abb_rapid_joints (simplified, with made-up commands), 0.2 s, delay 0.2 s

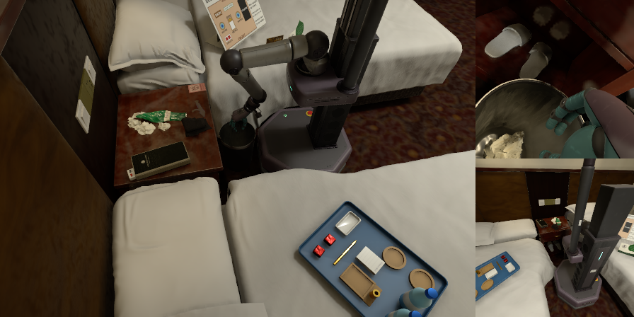R joints -4 96 -19 111 -16 -66 18, 374 -61 310, -1 0 -100, 99 11 -1, 26, tips 15 26 125, 23 68 125, 6 68 125, -10 40 66, -21 39 59. Torso joints 433. Base. Camera 476 1063 1546, -5 -59 -80, -100 10 -1
MoveAbsJ [-4.4,95.5,-18.6,110.7,-16.5,-65.7,18.2], v10, fine, tool0;
g_MoveTo 26.5;
Set_thumb [14.9,26.2,124.6];
Set_index [23.3,67.6,125.0];
Set_middle [6.5,67.9,125.4];
Set_ring [-10.0,40.0,65.7];
Set_little [-21.3,39.3,59.5];
Set_torso [433.5];
Set_base [0.0,0.0,0.0];

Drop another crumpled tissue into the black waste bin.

MoveAbsJ [-5.6,81.7,-21.8,123.7,-21.7,-65.8,19.5], v300, fine, tool0;
Set_thumb [14.9,26.4,124.6];
Set_index [23.3,67.7,125.0];
Set_middle [6.4,68.1,125.3];
Set_ring [-10.1,39.9,65.7];
Set_little [-21.0,39.3,59.5];
